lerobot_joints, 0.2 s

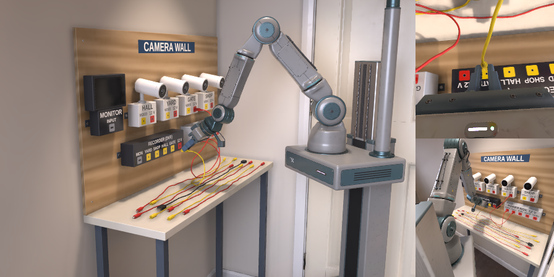R joints 23 34 1 125 38 -31 -17, 544 -278 158, 51 -55 -67, 74 68 0, 11. Torso joints 538. Base. Camera 1076 1418 542, -34 -92 -19, -94 35 0
{"j1.pos": 23.4, "j2.pos": 34.1, "j3.pos": 0.8, "j4.pos": 125.4, "j5.pos": 37.9, "j6.pos": -30.8, "j7.pos": -17.1, "grip.pos": 10, "t1.pos": 538.3, "forward.pos": 0.0, "left.pos": 0.0, "turn_left.pos": 0.0}

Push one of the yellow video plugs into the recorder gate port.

{"j1.pos": 23.3, "j2.pos": 34.1, "j3.pos": 0.7, "j4.pos": 125.2, "j5.pos": 38.1, "j6.pos": -30.6, "j7.pos": -17.3, "grip.pos": 0, "t1.pos": 538.3, "forward.pos": 0.1, "left.pos": 0.0, "turn_left.pos": 0.0}
